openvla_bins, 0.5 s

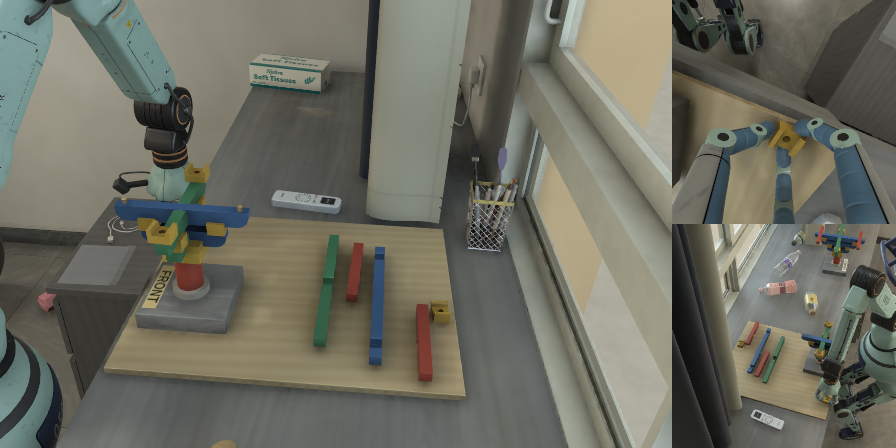R -294 15 1142, -3 84 54, 17 -53 83, 27, tips 0 -20 146, 19 11 147, -19 11 147. Base. Camera 1466, 3 -84 -54

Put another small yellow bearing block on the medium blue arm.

130 84 98 128 128 128 21 128 128 128 128 129 128 128 128 128 128 128 128
